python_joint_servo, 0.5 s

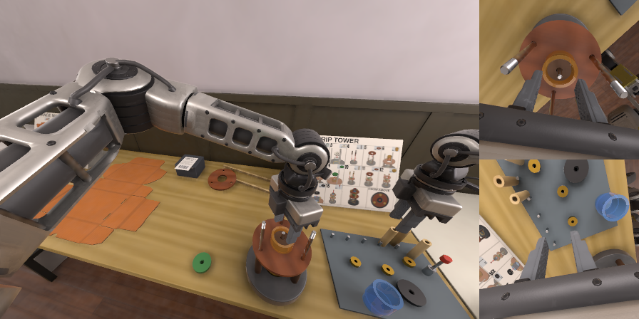R joints 115 56 -125 96 -78 76 -45, 460 -320 202, 0 0 -100, -98 18 0, 33. L joints 108 7 -108 98 -74 73 26, 374 -36 210, 1 0 -100, -87 -49 -1, 47. Torso joints 457. Base. Camera 127 19 550, 82 18 -54, 21 -98 0
right.servo_j([2.015, 0.981, -2.177, 1.680, -1.353, 1.324, -0.793])
right.gripper.move(0.033)
left.servo_j([1.891, 0.116, -1.880, 1.714, -1.292, 1.274, 0.446])
left.gripper.move(0.047)
torso.move(0.457)
base.move(0.000, 0.000, 0.000)

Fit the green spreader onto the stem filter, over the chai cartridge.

left.servo_j([2.032, 0.309, -1.766, 1.830, -1.166, 1.425, 0.386])
